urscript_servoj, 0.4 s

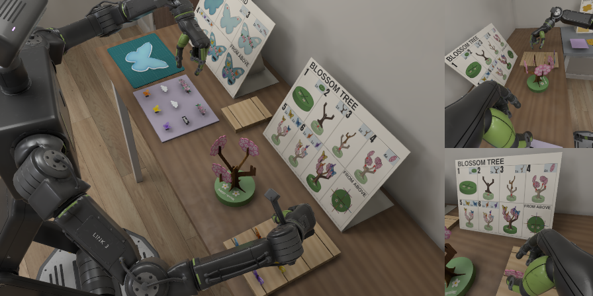R joints 46 53 -27 67 98 -70 0, 567 -351 127, -12 64 -76, 99 13 -4, 19, tips 15 23 124, 15 71 126, 6 43 74, -10 40 66, -22 39 59. L joints 67 43 -42 94 101 -87 8, 463 134 254, -37 -29 -88, -65 76 3, 29, tips 15 -17 124, 15 -77 126, 6 -43 74, -10 -40 66, -21 -39 59. Torso joints 443. Base. Camera 207 -916 1144, 21 62 -76, 94 -33 0
servoj([0.8036, 0.9182, -0.4716, 1.1662, 1.7035, -1.2259, 0.0008]) # right
rq_move(205) # right
set_thumb([0.015, 0.023, 0.124]) # right
set_index([0.015, 0.071, 0.126]) # right
set_middle([0.006, 0.043, 0.074]) # right
set_ring([-0.010, 0.040, 0.066]) # right
set_little([-0.022, 0.039, 0.059]) # right
servoj([1.1748, 0.7463, -0.7316, 1.6492, 1.7643, -1.5208, 0.1390]) # left
rq_move(179) # left
set_thumb([0.015, -0.017, 0.124]) # left
set_index([0.015, -0.077, 0.126]) # left
set_middle([0.006, -0.043, 0.074]) # left
set_ring([-0.010, -0.040, 0.066]) # left
set_little([-0.021, -0.039, 0.059]) # left
set_torso([0.443])
set_base([0.000, 0.000, 0.0000])

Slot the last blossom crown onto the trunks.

servoj([0.7963, 0.8676, -0.4715, 1.0451, 1.6852, -1.1833, -0.0679]) # right
set_ring([-0.010, 0.040, 0.065]) # right
set_little([-0.021, 0.039, 0.059]) # right
servoj([1.1746, 0.7471, -0.7312, 1.6507, 1.7651, -1.5208, 0.1398]) # left
rq_move(178) # left
